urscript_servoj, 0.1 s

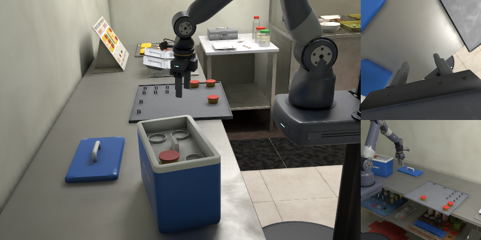R joints 2 31 95 -10 52 29, 486 -42 200, 4 -13 -99, -43 -90 10, 61. Torso joints 582. Base. Camera 541 1224 629, -3 -92 -39, -100 5 -4
servoj([0.0307, 0.5415, 1.6596, -0.1696, 0.9005, 0.5121])
rq_move(113)
set_torso([0.582])
set_base([0.000, 0.000, 0.0000])

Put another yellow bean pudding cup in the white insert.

servoj([0.1504, 0.5524, 1.6750, -0.1917, 0.8577, 0.4806])
